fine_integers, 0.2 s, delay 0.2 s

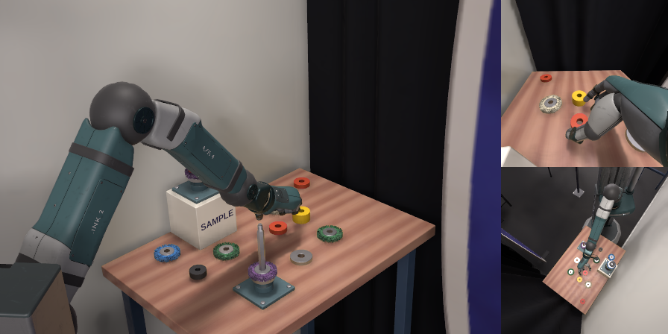R 639 -295 49, 55 22 -81, 37 -93 0, 45, tips 16 6 124, 15 87 126, 6 44 74. Base. Camera -677 -455 847, 88 14 -46, 13 -99 -6
63941,-29483,4908,-28285,-5477,-9271,4460,1567,579,12425,1510,8714,12572,623,4364,7411,0,0,0

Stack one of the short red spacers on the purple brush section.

63854,-29477,2192,-28309,-5462,-9264,3622,1503,1194,12427,1512,8261,12572,624,4387,7416,-7,0,0
